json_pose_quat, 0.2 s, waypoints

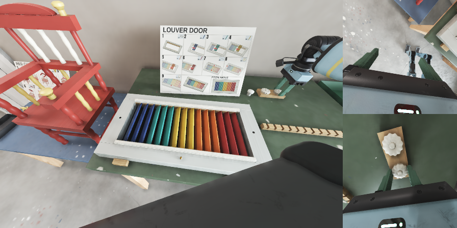R 497 -686 880, 0 0 -100, 92 -40 0, 39. L 341 351 1029, 0 0 -100, 0 -100 0, 110. Base. Camera 203 -21 1259, 61 -18 -77, -28 -96 0
{"right": {"position": [0.497, -0.686, 0.880], "rotation": [0.001, 0.836, 0.549, -0.001], "gripper": 0.039}, "left": {"position": [0.341, 0.351, 1.029], "rotation": [0.000, 1.000, 0.001, 0.000], "gripper": 0.110}, "base": [0.000, 0.000, 0.000]}

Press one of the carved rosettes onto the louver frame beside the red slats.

{"right": {"position": [0.497, -0.686, 0.891], "gripper": 0.030}}
